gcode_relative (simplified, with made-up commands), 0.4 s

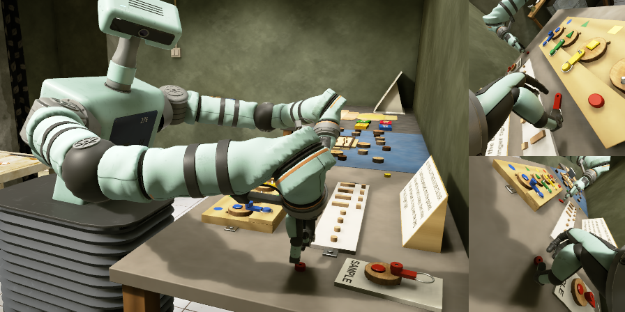R 665 -278 823, 0 0 -100, 2 100 0, 15, tips 14 20 91, 14 58 92, 5 36 62. L 626 92 833, 0 0 -100, -10 100 0, 33, tips 13 -9 101, 13 -71 105, 5 -38 53. Base. Camera 776 -846 1118, -35 91 -23, 93 37 1

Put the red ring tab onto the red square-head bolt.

T1 G91 G1 X0.0 Y0.0 Z0.0 A0.0 B0.0 C0.0 S15.0
T2 G91 G1 X2.7 Y-7.5 Z-1.0 A-0.5 B-0.2 C12.1 S23.7
T2 M100 (thumb) 0.2 -7.1 -11.2
T2 M100 (index) 0.0 7.1 -14.5
T2 M100 (middle) 0.0 0.5 9.8
